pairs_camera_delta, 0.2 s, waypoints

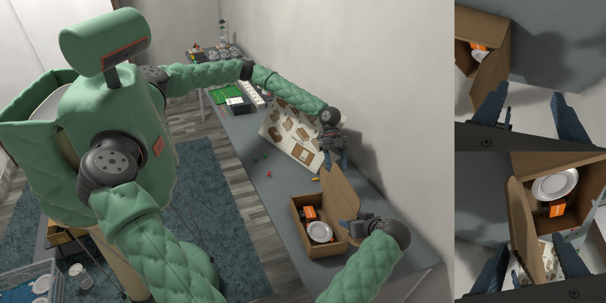R 424 239 964, -9 7 99, -99 11 -9, 56. L 450 63 1158, 11 99 -9, 99 -10 9, 56. Base. Camera 989, -5 -76 -65

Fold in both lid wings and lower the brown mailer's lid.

R: position x=+0 y=+0 z=+0 grip=-46 | L: position x=+0 y=-1 z=+0 | base forward=+0 left=-1 turn_left=+0.0
